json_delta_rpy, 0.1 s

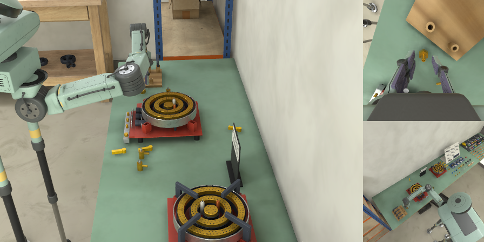R 498 451 53, 0 0 -100, 64 77 0, 40. Base. Camera 1027 -1223 1005, -17 81 -56, 98 19 -1

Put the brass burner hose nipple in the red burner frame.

{"arm": {"position": {"x": -0.1, "y": 0.0, "z": -8.2}, "rotation": {"roll": 0.1, "pitch": -0.2, "yaw": -0.2}}}
